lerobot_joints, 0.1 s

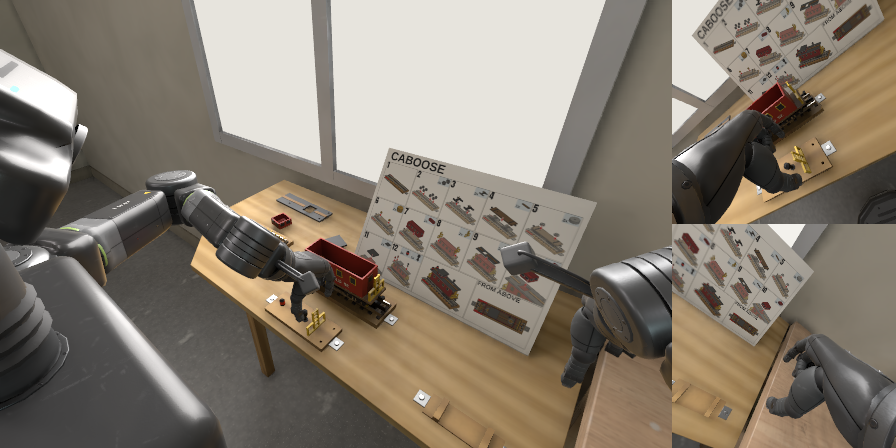R joints 117 76 -96 121 77 -76 46, 444 -327 197, 0 0 -100, 100 0 0, 41, tips 15 8 124, 15 85 125, 7 43 74, -10 40 66, -22 39 60. L joints 83 32 -82 135 48 -103 94, 377 68 84, 0 0 -100, -100 0 0, 42, tips 15 -7 125, 15 -86 126, 6 -44 74, -10 -40 66, -22 -39 60. Torso joints 262. Base. Camera 57 -278 586, 62 54 -56, 64 -77 -3
{"right_j1.pos": 117.4, "right_j2.pos": 76.5, "right_j3.pos": -95.7, "right_j4.pos": 120.7, "right_j5.pos": 77.3, "right_j6.pos": -75.6, "right_j7.pos": 46.0, "right_grip.pos": 43, "right_thumb_x.pos": 15.3, "right_thumb_y.pos": 8.3, "right_thumb_z.pos": 124.0, "right_index_x.pos": 14.8, "right_index_y.pos": 85.2, "right_index_z.pos": 125.3, "right_middle_x.pos": 6.6, "right_middle_y.pos": 43.3, "right_middle_z.pos": 73.7, "right_ring_x.pos": -10.1, "right_ring_y.pos": 40.3, "right_ring_z.pos": 66.1, "right_little_x.pos": -21.6, "right_little_y.pos": 39.2, "right_little_z.pos": 59.6, "left_j1.pos": 83.3, "left_j2.pos": 32.3, "left_j3.pos": -82.3, "left_j4.pos": 134.8, "left_j5.pos": 47.7, "left_j6.pos": -103.1, "left_j7.pos": 94.3, "left_grip.pos": 44, "left_thumb_x.pos": 15.2, "left_thumb_y.pos": -7.3, "left_thumb_z.pos": 124.7, "left_index_x.pos": 15.2, "left_index_y.pos": -85.7, "left_index_z.pos": 125.8, "left_middle_x.pos": 6.2, "left_middle_y.pos": -43.6, "left_middle_z.pos": 74.1, "left_ring_x.pos": -9.8, "left_ring_y.pos": -40.2, "left_ring_z.pos": 65.8, "left_little_x.pos": -21.6, "left_little_y.pos": -39.1, "left_little_z.pos": 59.6, "t1.pos": 262.0, "forward.pos": 0.0, "left.pos": 0.0, "turn_left.pos": 0.0}

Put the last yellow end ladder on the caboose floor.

{"right_j1.pos": 117.4, "right_j2.pos": 76.5, "right_j3.pos": -95.7, "right_j4.pos": 120.7, "right_j5.pos": 77.3, "right_j6.pos": -75.6, "right_j7.pos": 46.0, "right_grip.pos": 43, "right_thumb_x.pos": 14.4, "right_thumb_y.pos": 8.2, "right_thumb_z.pos": 124.0, "right_index_x.pos": 14.8, "right_index_y.pos": 85.4, "right_index_z.pos": 125.3, "right_middle_x.pos": 6.6, "right_middle_y.pos": 43.3, "right_middle_z.pos": 73.8, "right_ring_x.pos": -10.2, "right_ring_y.pos": 40.4, "right_ring_z.pos": 65.4, "right_little_x.pos": -21.3, "right_little_y.pos": 39.2, "right_little_z.pos": 59.0, "left_j1.pos": 82.1, "left_j2.pos": 32.6, "left_j3.pos": -83.5, "left_j4.pos": 134.6, "left_j5.pos": 45.6, "left_j6.pos": -102.2, "left_j7.pos": 94.3, "left_grip.pos": 44, "left_thumb_x.pos": 15.2, "left_thumb_y.pos": -7.2, "left_thumb_z.pos": 124.7, "left_index_x.pos": 15.2, "left_index_y.pos": -85.9, "left_index_z.pos": 125.8, "left_middle_x.pos": 6.3, "left_middle_y.pos": -43.7, "left_middle_z.pos": 74.4, "left_ring_x.pos": -9.9, "left_ring_y.pos": -40.2, "left_ring_z.pos": 66.3, "left_little_x.pos": -21.3, "left_little_y.pos": -39.1, "left_little_z.pos": 60.1, "t1.pos": 262.0, "forward.pos": 0.0, "left.pos": 0.0, "turn_left.pos": 0.0}
